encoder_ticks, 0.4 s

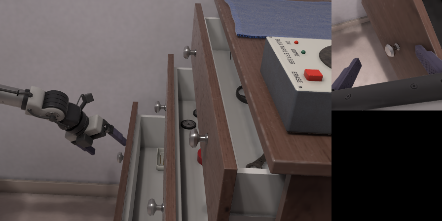R joints -75 55 119 100 -26 -37 94, 751 25 412, 61 -21 -77, 35 -80 49, 107. Torso joints 452. Camera 64 -730 1125, 68 54 -50, 64 -77 5
1192,2677,3406,3182,1758,1628,3117,107,452

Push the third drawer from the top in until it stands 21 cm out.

1267,2641,3349,3140,1763,1594,3112,110,451
